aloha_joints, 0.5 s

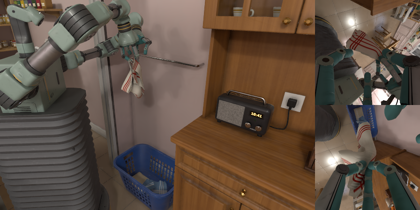R joints 128 7 -96 82 -94 101 -136, 484 64 1176, 23 14 -96, 97 -2 23, 1, tips 0 -11 147, 6 5 146, -4 5 146. L joints 95 48 -55 88 -94 113 -9, 495 184 1186, 3 -72 -69, 90 -28 34, 74, tips 0 45 147, 39 -22 146, -39 -22 147. Torso joints 314. Camera 531 -909 1400, 6 90 -43, 100 -7 0
[1.655, 0.843, -0.958, 1.536, -1.633, 1.970, -0.156, 0.52, 0.000, 0.045, 0.147, 0.039, -0.022, 0.146, -0.039, -0.022, 0.147, 2.242, 0.117, -1.668, 1.425, -1.641, 1.759, -2.378, 0.01, 0.000, -0.011, 0.147, 0.006, 0.005, 0.146, -0.004, 0.005, 0.146, 0.314]

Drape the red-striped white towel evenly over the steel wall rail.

[1.434, 0.974, -0.729, 2.069, -1.790, 1.531, 0.314, 0.52, 0.000, 0.045, 0.147, 0.039, -0.022, 0.146, -0.039, -0.022, 0.147, 2.244, 0.116, -1.669, 1.421, -1.640, 1.762, -2.383, 0.12, 0.000, 0.010, 0.135, -0.016, -0.009, 0.128, 0.018, -0.010, 0.127, 0.313]
